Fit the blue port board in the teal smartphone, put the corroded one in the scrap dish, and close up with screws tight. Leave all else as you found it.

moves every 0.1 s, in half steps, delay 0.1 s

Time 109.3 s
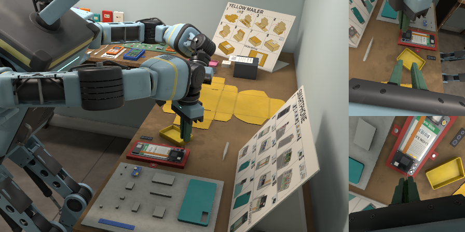C529 R517654487500600500460500592008e465587432 L520643527478570432405500531020e481608623

R499498498500620500500
R499500498500620500500
R499500498500618500500
R499500498500618500500
R497500499500616500500
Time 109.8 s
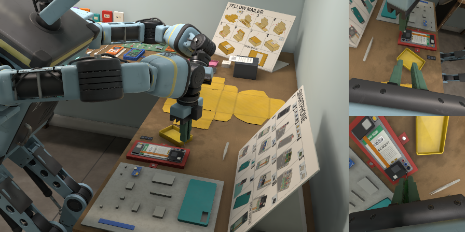C529 R516654487500600500566500575008e464583433 L520643527478570432405500531020e481608623

R498500501500582500500
R500500500500536500500
hold
hold
R500508500
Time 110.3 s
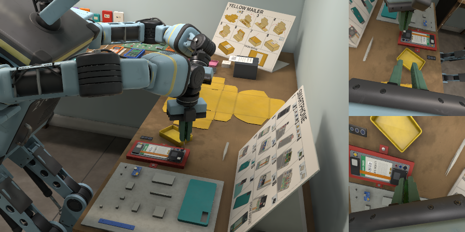C529 R516654487500600500597500525008e464581434 L520643527478570432405500531020e481608623

R498516501500492500500
R500512500500450500500
R500504500500404500500e501508497
R500504500500384500500
R501504502500382500500
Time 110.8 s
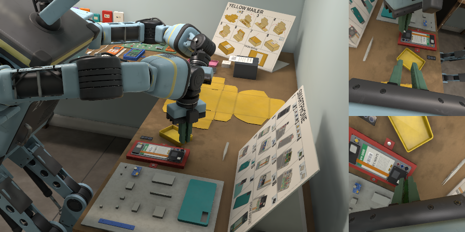C529 R516656487500600500582500558008e464582434 L520643527478570433405500531020e481608623

R501504502500380500500
R501504502500380500500
R500504500500380500500
R500504500500380500500
R500504500500380500500
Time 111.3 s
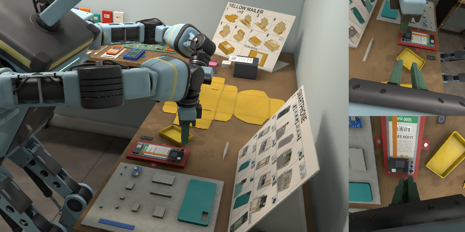C529 R516656487500600500484500599008e465587432 L520643527478570432405500531020e481608623

R500504500498380501500e503510501
R500504500498380501500
R498504501500380500500
R498504501500382500500
R500504500500380500500
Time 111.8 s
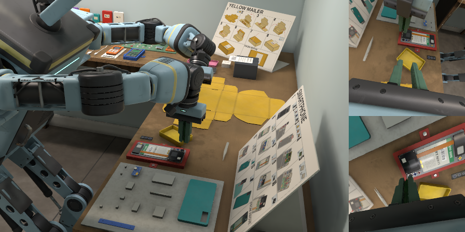C529 R516656487500600500404500528008e465590431 L520643527478570432405500531020e481608623

R500504500501380502500e503508501
R500504500501380502500
R500504500500380500500
R500504500500380500500
R500504500500382500500
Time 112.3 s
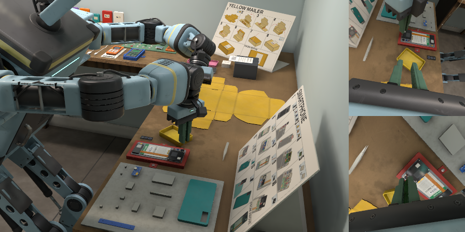C529 R516656487500600500433500426008e465592430 L520643527478570432405500531020e481608623

R500502500500390500500
R500496500500428500500
R500488500500478500500
R500488500500538500500e498484501
R500494500500586500500
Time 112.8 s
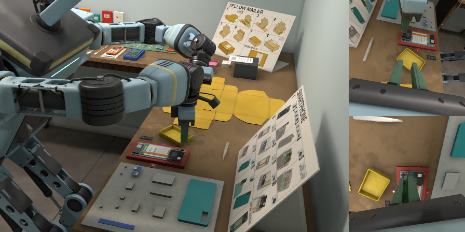C529 R516655487500600500501500400008e465594430 L520643527478570432405500531020e481608623

R500498500500608500500
R501500502500612500500
R501500502500614500500
R501500502500618500500
R502500499500618500500e499486504
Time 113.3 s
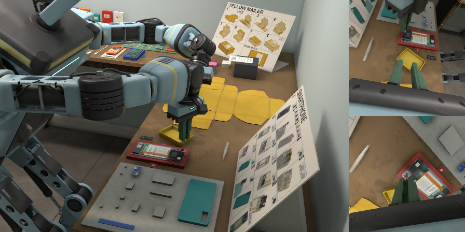C529 R516654487499600500419499441008e465591431 L520643527478570432405500531020e481608623

R502500499501618497500
R500500500501620497500
R502500499500620500500
R502500499500618500500
R502500499500618500500e498484505 Le500502500
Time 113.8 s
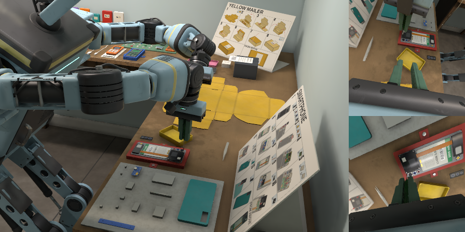C529 R516654487500600500412500548008e465589431 L520643527478570433405500531020e481608623

R499500498502618499500
R499500498502620499500
R499500498500620500500
R501500497500618500500e499482509
R499500498500618500500
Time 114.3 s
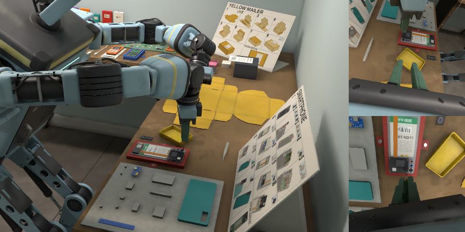C529 R516654487500600500505500600008e464585432 L520643527478570433405500531020e481608623

R499498498500618500500
R499500498500618500500
R500500500502618499500
R498500501500584500500
R498500501500534500500
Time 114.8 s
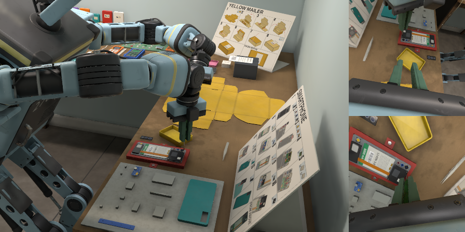C529 R516654486500600500592500539008e464581434 L520643527478570432405500531020e481608623

R499500498500506500500
hold
hold
hold
R501508502
R501516502500492500500
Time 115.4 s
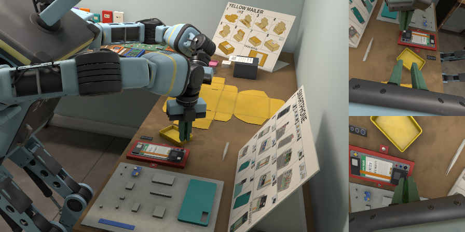C529 R516654486500600500597500524008e464580434 L520643527478570432405500531020e481608623

R503512501500450500500e503508503
R503504501500406500500
R501504502500386500500
R501504502500382500500
R501504502500380500500
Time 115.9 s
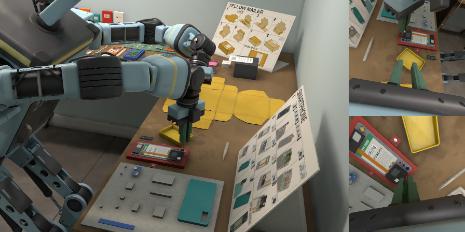C529 R516655487500600500568500574008e464583434 L520643527478570432405500531020e481608623

R501504502500380500500
R501504502500380500500
R500504500500380500500e500510494
R500504500500380500500
R500504500500380500500
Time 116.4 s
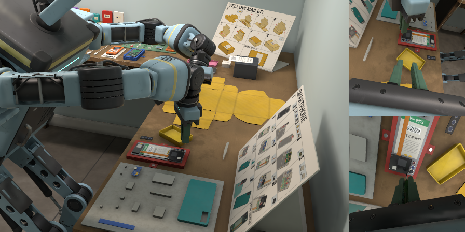C529 R516655487500600500463500593008e465587432 L520643527478570432405500531020e481608623

R498504501500380500500
R498504501500380500500
R500504500498380501500
R500504500499380503500
R500504500501382502500e503506501
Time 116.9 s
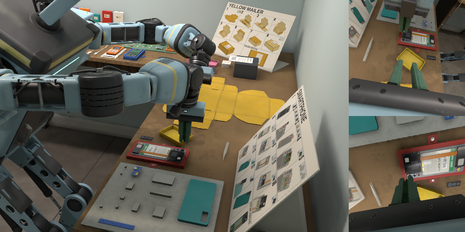C529 R516656487500600500400500507008e465590431 L520643527478570433405500531020e481608623

R498504501500380500500
R498504501500380500500
R500504500500380500500
R500504500500382500500
R500502500500390500500
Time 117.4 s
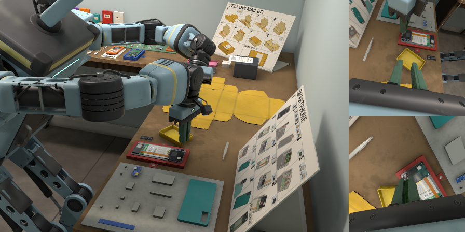C529 R516656487500600500451500413008e465593430 L520642527478570432405500531020e481609623

R500496500500430500500
R500488500500474500500
R500488500
hold
hold
